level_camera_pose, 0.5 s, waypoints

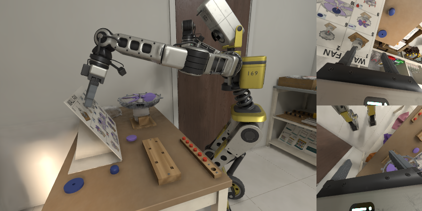R 178 28 976, 0 100 0, -39 0 -92, 110. L -248 115 515, -40 90 -15, 41 3 -91, 74. Base. Camera 371, -2 28 96, 100 6 0
R545507494500600500461500408110 L438529379460590485541503409074 B500500500

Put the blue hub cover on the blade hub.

L429538353448584482536502407074
